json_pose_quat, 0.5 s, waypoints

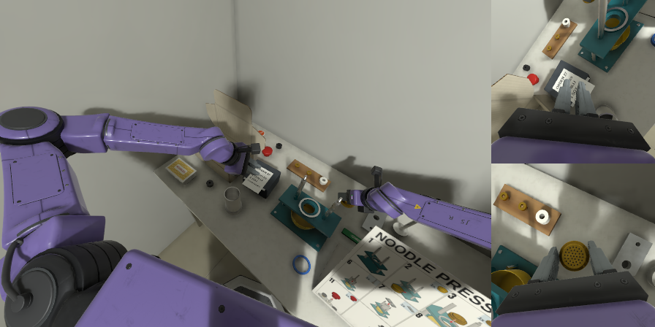R 557 -237 73, 48 13 -87, 26 -97 0, 56. L 486 116 180, 36 -50 -79, -93 -9 -37, 15. Base. Camera 122 24 693, 58 20 -79, 33 -94 0
{"right": {"position": [0.557, -0.237, 0.073], "rotation": [0.033, -0.958, -0.127, -0.255], "gripper": 0.056}, "left": {"position": [0.486, 0.116, 0.180], "rotation": [0.049, 0.667, -0.671, 0.321], "gripper": 0.015}, "base": [0.000, 0.000, 0.000]}

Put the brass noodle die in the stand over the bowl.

{"right": {"position": [0.505, -0.140, 0.245], "rotation": [-0.006, -0.966, 0.007, -0.258], "gripper": 0.046}, "left": {"position": [0.486, 0.117, 0.180]}}
